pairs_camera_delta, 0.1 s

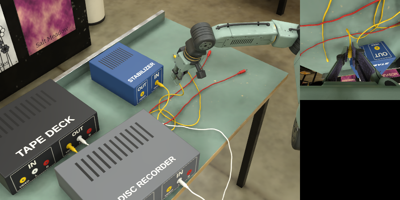R 103 -83 1432, -26 47 84, -82 36 -45, 10. Base. Camera 1038, -1 -72 -70

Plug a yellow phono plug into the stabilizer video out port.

position x=-18 y=+27 z=-24 rotation rx=-5.6 ry=+0.6 rz=-8.5 grip=-10 | base forward=+0 left=+0 turn_left=+0.0
